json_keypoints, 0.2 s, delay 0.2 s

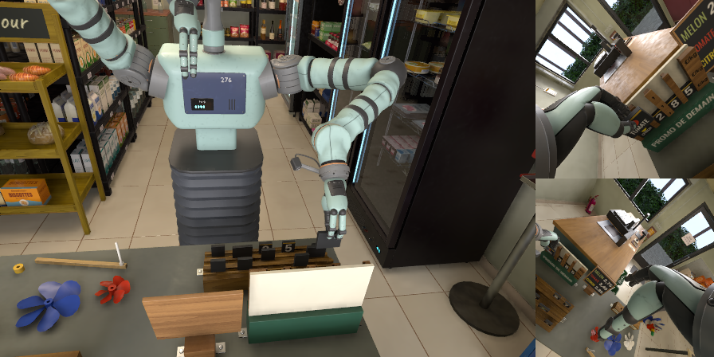R 404 -40 541, 0 0 -100, 100 0 0, 81, tips 13 -10 103, 18 89 104, 3 90 105. L 565 242 235, 15 0 -99, -99 -1 -15, 5, tips 13 -31 104, 18 -49 105, 3 -49 105. Base. Camera 1074 8 701, -83 14 -53, 14 99 5
{"right": {"points": [403.7, -39.5, 660.8, 353.6, -39.7, 540.8, 454.2, -39.6, 540.9], "thumb": [12.6, -10.3, 103.3], "index": [17.8, 89.0, 104.3], "middle": [3.4, 89.6, 105.3]}, "left": {"points": [546.9, 242.0, 353.6, 552.3, 241.6, 233.1, 577.2, 241.8, 236.8], "thumb": [13.0, -31.1, 104.4], "index": [17.8, -48.7, 104.9], "middle": [3.0, -49.1, 104.5]}, "base": [0.0, 0.0, 0.000]}

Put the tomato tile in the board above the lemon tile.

{"right": {"points": [403.7, -39.1, 660.2, 353.4, -39.4, 540.2, 454.0, -39.4, 540.3]}, "left": {"points": [599.5, 277.7, 370.0, 605.2, 277.6, 249.7, 625.0, 277.7, 252.3], "thumb": [14.0, -41.3, 101.1], "index": [16.9, -42.1, 102.3], "middle": [3.3, -45.9, 103.2]}, "base": [0.1, 0.0, 0.000]}
